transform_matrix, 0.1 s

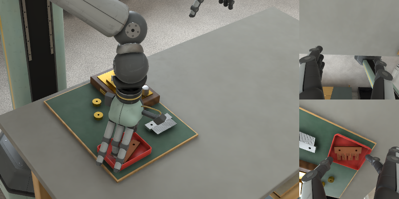R 632 -86 58, -1 0 -100, 52 -85 0, 84, tips 0 -52 145, 23 99 132, 0 50 147, -23 99 133. L 375 417 178, 0 0 -100, 0 -100 0, 126, tips 0 76 145, 23 -74 147, 0 -74 147, -23 -74 147. Base. Camera 1219 -528 830, -57 50 -65, 59 80 8
right matrix: 0.854 0.520 -0.006 0.632 0.520 -0.854 0.002 -0.086 -0.004 -0.004 -1.000 0.058; gripper: 0.084; thumb: 0.000 -0.052 0.145; index: 0.023 0.099 0.132; middle: 0.000 0.050 0.147; ring: -0.023 0.099 0.133
left matrix: 1.000 0.001 -0.002 0.375 0.001 -1.000 -0.002 0.417 -0.002 0.002 -1.000 0.178; gripper: 0.126; thumb: 0.000 0.076 0.145; index: 0.023 -0.074 0.147; middle: 0.000 -0.074 0.147; ring: -0.023 -0.074 0.147
base: 0.000 0.000 0.000

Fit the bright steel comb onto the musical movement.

right matrix: 0.987 0.162 -0.006 0.632 0.162 -0.987 0.003 -0.083 -0.005 -0.004 -1.000 0.085; gripper: 0.085; thumb: 0.000 -0.053 0.145; index: 0.023 0.104 0.128; ring: -0.023 0.103 0.129
left matrix: 1.000 0.001 -0.002 0.375 0.001 -1.000 -0.002 0.416 -0.002 0.002 -1.000 0.178
